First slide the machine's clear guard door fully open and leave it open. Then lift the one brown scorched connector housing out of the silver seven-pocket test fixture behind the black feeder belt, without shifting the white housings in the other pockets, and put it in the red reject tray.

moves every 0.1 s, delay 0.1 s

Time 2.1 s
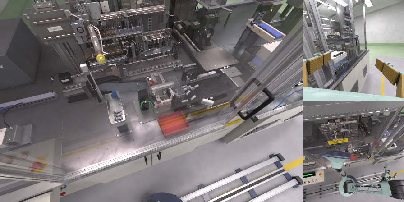C556 R697594274562512577574525437176e624467205

hold
B498500500
B495500500
B489500500
B483501500
B476501500
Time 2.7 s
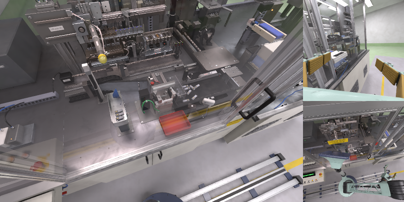C556 R697594274562512577574525437176e624467205

B471500500
B466501500
B461502499
B456501500
B452501500
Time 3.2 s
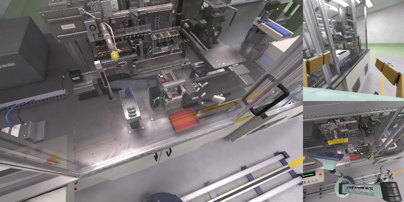C556 R697594274562512577574525437176e624467205

B447501500
B443501499
B440502499
B437502500
B434501500
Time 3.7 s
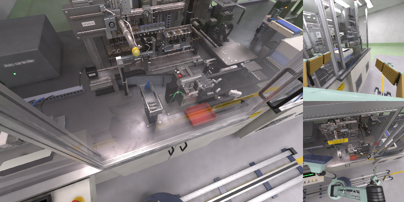C556 R697594274562512577574525437176e624467204

B432502499
B430502499
B429501500
B428502500
B427502500
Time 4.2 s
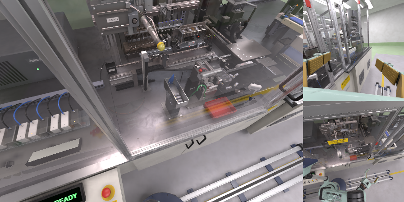C556 R697594273562512577574525437176e624468205

B427501500
B428502499
B429502499
B431501500
B433501500
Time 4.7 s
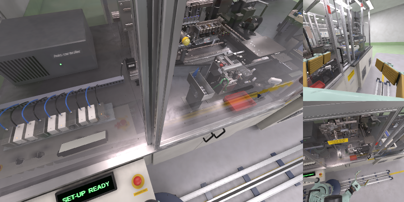C556 R697594274562512577573525437176e624468205

B435502500
B438502499
B442501499
B445501500
B449501500
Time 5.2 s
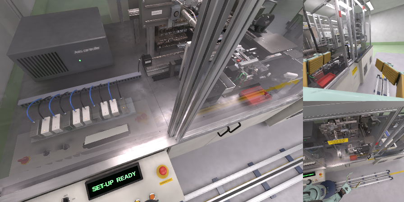C556 R697594274562512577573525437176e624468205

B453501500
B458501500
B463501500
B469500500
B474500499
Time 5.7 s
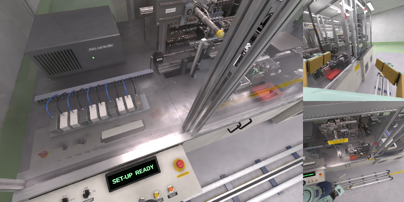C556 R697594273562512577573525437176e624467205

B479501500
B485501500
B491500500
hold
hold
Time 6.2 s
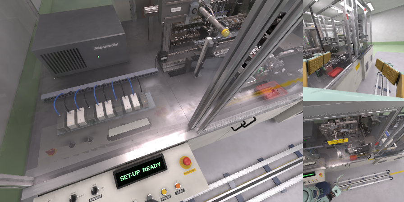C556 R697594274562512577573525437176e624467205

hold
hold
hold
hold
R510499513501496500487
R520498527503492500467
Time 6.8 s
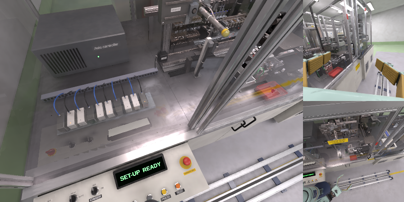C556 R697594274562512578574525437176e625468205

R529499539503489501500
R531497542503487500460
R532497545502486500462
R532499546501486501460
R531500546500486501467
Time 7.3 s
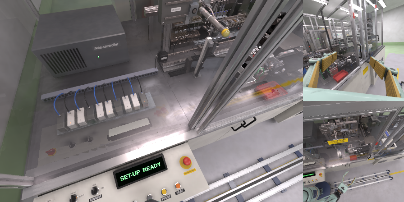C556 R712593295543508590585529457123e635477211

R532501545498486500460
R533504545496486499470
R532504546495487499460
R534506544494488499473
R535507543492490498500
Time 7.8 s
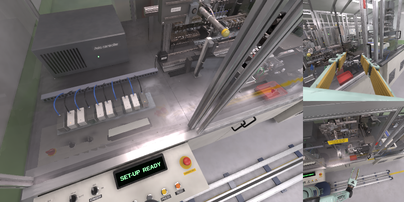C556 R729595319516514598594527480051e647491219

R538508541491491497500
R539508540490493496500
R542509538489495495500
R543507536488497494500
R546505534488500493500
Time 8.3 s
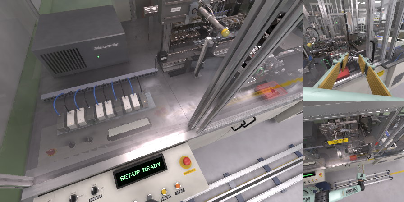C556 R750599340499532595598520495046e658510230

R548503532489502492500
R548499530490504490500
R547497526491505490500
R540493522493506490500
R532493517496507492500
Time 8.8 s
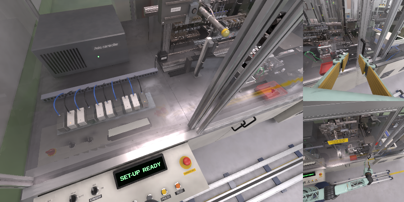C556 R773600354502551586600507493046e665528241

R518494510499506494500
R508497504
R501499502501502498500
hold
hold
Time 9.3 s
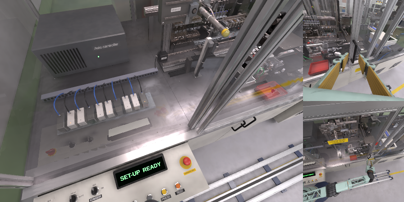C556 R780599357509553584599500489046e665529243

hold
hold
R502506509500501500495
R504512518500502500500
R506518527500503500500
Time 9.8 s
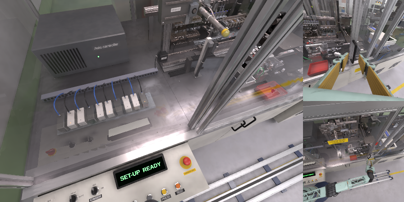C556 R780600360511553584599500488046e665531246

R507519529500504500500
R508520531501505499500
R507521531
R506517527501503499493
R506515523501503499496
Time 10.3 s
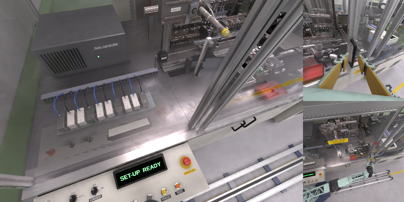C556 R783610375514554583599501483038e667546255

R504511519
R504508514
R502504507
hold
hold
